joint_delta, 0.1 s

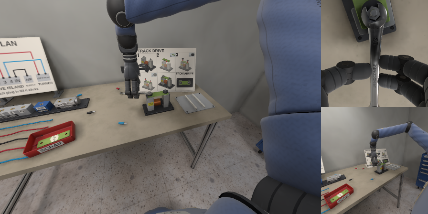R joints 130 22 -111 112 -70 35 16, 646 -12 106, -5 2 -100, -95 29 5, 7, tips 0 -15 158, 15 14 160, -15 15 160. Torso joints 458. Base. Head -14 40. Camera 138 -24 433, 74 -19 -65, -24 -97 0

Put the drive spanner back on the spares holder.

R500500501502501500498493t500516490i500485492m500483490 B500500500
